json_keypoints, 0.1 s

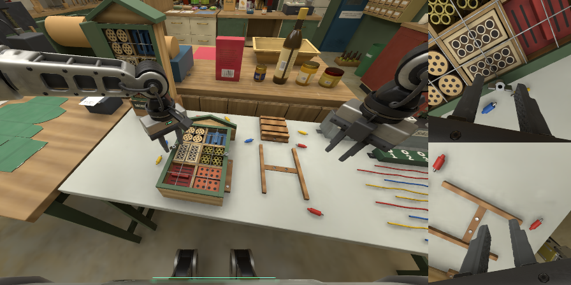R 343 -319 153, 0 0 -100, -84 -54 0, 25. L 416 130 99, 1 0 -100, -63 77 0, 40. Base. Head 0 49. Camera 118 0 445, 66 0 -75, 0 -100 0
{"right": {"points": [342.4, -319.0, 273.2, 361.7, -306.8, 153.3, 324.0, -330.9, 153.1]}, "left": {"points": [414.8, 129.8, 219.1, 396.6, 153.2, 99.0, 434.5, 106.9, 99.1]}, "base": [0.0, 0.0, 0.000], "head": [-0.001, 0.849]}

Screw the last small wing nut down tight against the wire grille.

{"left": {"points": [442.8, 134.7, 221.1, 423.4, 157.2, 101.0, 463.7, 112.8, 101.1]}, "head": [-0.001, 0.847]}
